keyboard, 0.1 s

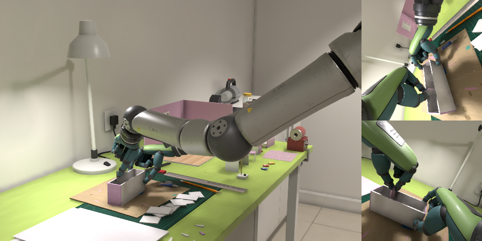R -128 452 1345, -48 86 -18, -84 -39 38, 26, tips 15 21 124, 15 81 126, 6 44 66, -10 42 59, -22 40 54. L -173 413 1266, -41 91 6, -6 4 -100, 0, tips 15 -38 125, 17 -51 125, 6 -45 65, -10 -42 57, -22 -41 52. Camera 506, 0 20 98, 100 0 0

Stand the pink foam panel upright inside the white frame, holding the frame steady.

R> x15 L> f2 e2
